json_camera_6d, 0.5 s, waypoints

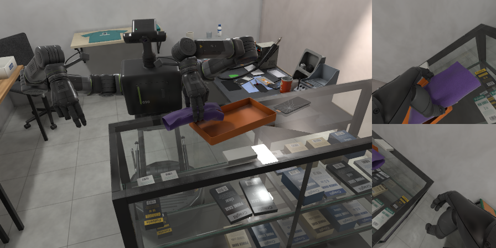R -353 -16 931, 15 82 56, 42 46 -78, 41, tips 15 19 124, 23 74 125, 6 75 125, -10 41 66, -21 39 60. L 24 -43 1001, 4 84 54, -36 -49 79, 72, tips 15 -4 125, 24 -91 125, 7 -90 125, -10 -43 56, -22 -42 51. Base. Camera 586, -5 -84 -54
{"right": {"position": [-0.353, -0.016, 0.931], "rotation": [0.898, -0.347, 0.271, 0.415, 0.463, -0.783], "gripper": 0.041, "thumb": [0.015, 0.019, 0.124], "index": [0.023, 0.074, 0.125], "middle": [0.006, 0.075, 0.125], "ring": [-0.010, 0.041, 0.066], "little": [-0.021, 0.039, 0.060]}, "left": {"position": [0.024, -0.043, 1.001], "rotation": [-0.930, 0.228, -0.286, -0.364, -0.486, 0.794], "gripper": 0.072, "thumb": [0.015, -0.004, 0.125], "index": [0.024, -0.091, 0.125], "middle": [0.007, -0.090, 0.125], "ring": [-0.010, -0.043, 0.056], "little": [-0.022, -0.042, 0.051]}, "base": [0.000, 0.000, 0.000]}

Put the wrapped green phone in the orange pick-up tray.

{"right": {"position": [-0.352, -0.016, 0.931], "rotation": [0.898, -0.346, 0.272, 0.416, 0.464, -0.782], "gripper": 0.041, "thumb": [0.015, 0.019, 0.124], "index": [0.023, 0.074, 0.125], "middle": [0.006, 0.075, 0.125], "ring": [-0.010, 0.041, 0.065], "little": [-0.021, 0.039, 0.060]}, "left": {"position": [0.143, -0.065, 1.026], "rotation": [-0.886, 0.283, -0.367, -0.461, -0.461, 0.758], "gripper": 0.057, "thumb": [0.018, -0.048, 0.115], "index": [0.022, -0.067, 0.123], "middle": [0.006, -0.068, 0.121], "ring": [-0.010, -0.043, 0.056], "little": [-0.021, -0.042, 0.051]}, "base": [0.000, 0.000, 0.000]}
